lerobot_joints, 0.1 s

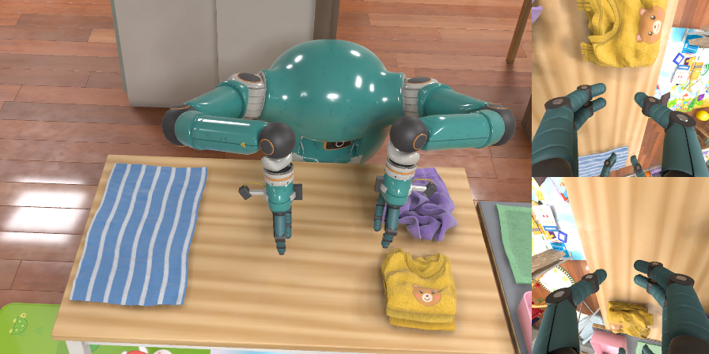R joints 142 61 -70 80 98 -100 -125, 625 -137 928, 23 7 -97, -97 5 -22, 38, tips 0 -28 145, 12 27 147, -12 27 147. L joints 148 55 -76 79 -78 97 56, 611 80 940, 22 -9 -97, 97 -4 23, 39, tips 0 29 145, 12 -28 146, -12 -28 146. Torso joints 220. Base. Camera 1577 -178 1993, -73 0 -68, -1 100 2
{"right_j1.pos": 141.7, "right_j2.pos": 60.6, "right_j3.pos": -70.2, "right_j4.pos": 80.1, "right_j5.pos": 98.1, "right_j6.pos": -99.6, "right_j7.pos": -124.8, "right_grip.pos": 30, "right_thumb_x.pos": 0.0, "right_thumb_y.pos": -28.0, "right_thumb_z.pos": 145.3, "right_index_x.pos": 11.5, "right_index_y.pos": 26.7, "right_index_z.pos": 146.8, "right_middle_x.pos": -11.5, "right_middle_y.pos": 26.9, "right_middle_z.pos": 146.8, "left_j1.pos": 147.7, "left_j2.pos": 55.0, "left_j3.pos": -75.8, "left_j4.pos": 78.8, "left_j5.pos": -77.6, "left_j6.pos": 96.8, "left_j7.pos": 55.6, "left_grip.pos": 31, "left_thumb_x.pos": 0.0, "left_thumb_y.pos": 28.5, "left_thumb_z.pos": 145.1, "left_index_x.pos": 11.5, "left_index_y.pos": -27.6, "left_index_z.pos": 146.3, "left_middle_x.pos": -11.5, "left_middle_y.pos": -27.7, "left_middle_z.pos": 146.2, "t1.pos": 219.7, "forward.pos": 0.0, "left.pos": 0.0, "turn_left.pos": 0.0}

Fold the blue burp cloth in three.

{"right_j1.pos": 141.7, "right_j2.pos": 60.7, "right_j3.pos": -70.2, "right_j4.pos": 80.1, "right_j5.pos": 98.1, "right_j6.pos": -99.6, "right_j7.pos": -124.9, "right_grip.pos": 30, "right_thumb_x.pos": 0.0, "right_thumb_y.pos": -27.8, "right_thumb_z.pos": 145.2, "right_index_x.pos": 11.5, "right_index_y.pos": 27.0, "right_index_z.pos": 146.8, "right_middle_x.pos": -11.5, "right_middle_y.pos": 26.6, "right_middle_z.pos": 146.8, "left_j1.pos": 147.8, "left_j2.pos": 54.9, "left_j3.pos": -75.8, "left_j4.pos": 78.7, "left_j5.pos": -77.6, "left_j6.pos": 96.9, "left_j7.pos": 55.6, "left_grip.pos": 31, "left_thumb_x.pos": 0.0, "left_thumb_y.pos": 28.8, "left_thumb_z.pos": 145.1, "left_index_x.pos": 11.5, "left_index_y.pos": -27.8, "left_index_z.pos": 146.2, "left_middle_x.pos": -11.5, "left_middle_y.pos": -27.4, "left_middle_z.pos": 146.2, "t1.pos": 219.7, "forward.pos": -0.9, "left.pos": -33.7, "turn_left.pos": -0.3}
